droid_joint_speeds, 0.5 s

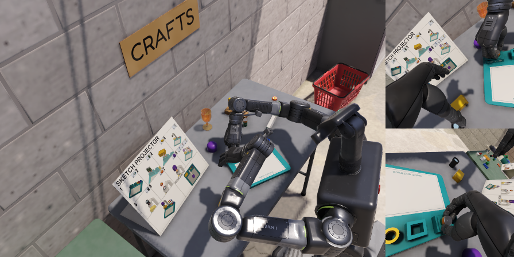R joints 70 41 -48 85 100 -92 -60, 511 -184 64, -1 2 -100, -16 99 2, 16, tips 15 31 125, 24 61 126, 6 61 125, -10 43 56, -22 42 51. L joints 110 24 -80 119 69 -94 83, 439 4 196, 0 0 -100, -99 17 0, 96, tips 15 12 123, 21 -106 124, 4 -106 125, -13 -107 122, -28 -104 102. Torso joints 188. Base. Camera 142 800 1277, 37 -61 -70, -90 -42 -10

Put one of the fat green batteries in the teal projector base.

[-0.01, 0.00, 0.00, 0.00, 0.00, 0.00, 0.00, 0.99, 0.000, -0.019, 0.005, 0.001, 0.009, 0.003, -0.001, 0.008, 0.003, 0.000, 0.000, 0.000, 0.000, 0.000, 0.000, 0.00, 0.00, 0.00, 0.00, 0.00, 0.00, 0.00, 0.00, 0.000, 0.000, 0.000, 0.000, 0.000, 0.000, 0.000, 0.000, 0.000, 0.000, 0.000, 0.000, 0.000, 0.000, 0.000, 0.000, 0.000, 0.000, 0.000]
